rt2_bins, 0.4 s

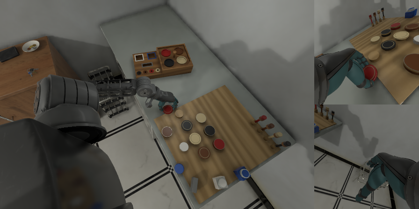R 368 -465 928, 0 0 -100, 100 0 0, 96, tips 15 -12 123, 21 106 124, 4 106 125, -13 107 122. L 339 351 780, 3 -19 -98, -100 8 -4, 50, tips 15 -13 124, 24 -79 125, 6 -78 125, -10 -41 61. Base. Head 72 64. Camera 179 59 1500, 14 42 -90, 95 -31 0

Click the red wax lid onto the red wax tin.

0 128 128 128 128 128 128 0 128 128 128 128 128 128 128 128 128 128 128 128 128 128 130 128 128 128 179 128 128 128 128 128 128 128 128 128 128 127 126 128 128 128 128 128
